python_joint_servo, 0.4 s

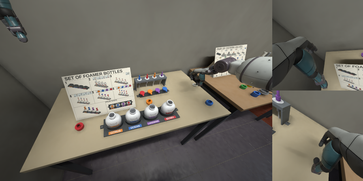R joints 112 85 -99 89 83 -40 12, 696 -670 83, 0 1 -100, 100 -6 -1, 31, tips 24 23 135, 24 94 136, 8 54 93. L joints -4 131 52 107 91 -83 79, 700 300 502, -1 0 -100, -85 -52 1, 119, tips 21 14 152, 30 -130 154, 6 -130 154. Torso joints 441. Base. Head -14 44. Camera 214 -21 581, 70 -18 -69, -25 -97 0
right.servo_j([1.963, 1.479, -1.732, 1.558, 1.448, -0.698, 0.208])
right.gripper.move(0.031)
right.move_thumb(0.024, 0.023, 0.135)
right.move_index(0.024, 0.094, 0.136)
right.move_middle(0.008, 0.054, 0.093)
left.servo_j([-0.072, 2.289, 0.902, 1.870, 1.584, -1.453, 1.376])
left.gripper.move(0.119)
left.move_thumb(0.021, 0.014, 0.152)
left.move_index(0.030, -0.130, 0.154)
left.move_middle(0.006, -0.130, 0.154)
torso.move(0.441)
base.move(0.000, 0.000, 0.000)
head.move(-0.251, 0.761)

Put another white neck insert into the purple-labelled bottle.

right.servo_j([1.940, 1.384, -1.761, 1.340, 1.398, -0.665, 0.356])
right.move_thumb(0.024, 0.022, 0.135)
right.move_index(0.024, 0.093, 0.136)
